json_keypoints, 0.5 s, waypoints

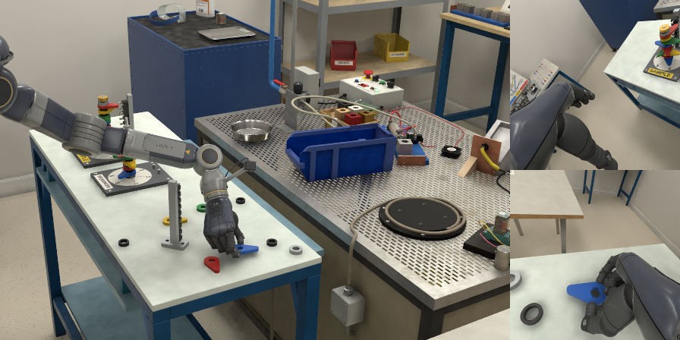R 127 -740 5, -7 -40 -91, -99 16 0, 19, tips 17 22 106, 17 69 107, 6 43 71, -10 40 63, -21 40 57. L 492 -51 341, 0 0 -100, -100 0 0, 96, tips 15 12 123, 21 -106 124, 4 -106 125, -13 -107 122, -28 -104 102. Base. Camera -1335 -691 886, 91 -5 -41, -5 -100 2
{"right": {"points": [134.4, -692.3, 114.7, 145.7, -743.6, 5.0, 107.4, -737.3, 5.0], "thumb": [16.8, 22.4, 106.2], "index": [17.2, 69.1, 107.3], "middle": [6.3, 43.4, 70.9], "ring": [-9.7, 40.0, 63.1], "little": [-21.0, 39.5, 56.7]}, "left": {"points": [492.0, -51.2, 461.4, 433.7, -51.0, 341.6, 549.7, -50.8, 341.2], "thumb": [15.0, 12.0, 123.1], "index": [21.1, -105.6, 124.2], "middle": [3.9, -106.2, 125.3], "ring": [-12.6, -106.9, 121.5], "little": [-28.2, -104.4, 102.2]}, "base": [0.0, 0.0, 0.000]}

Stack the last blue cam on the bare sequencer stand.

{"right": {"points": [155.7, -671.2, 208.2, 173.3, -719.8, 98.5, 138.5, -719.9, 98.5], "thumb": [16.8, 24.4, 105.2], "index": [17.2, 65.0, 106.3], "middle": [6.3, 43.5, 66.0], "ring": [-9.6, 40.9, 59.3], "little": [-21.2, 40.6, 53.4]}, "left": {"points": [491.7, -50.5, 461.6, 433.5, -50.5, 341.7, 549.5, -50.4, 341.5]}, "base": [0.1, 0.1, 0.000]}
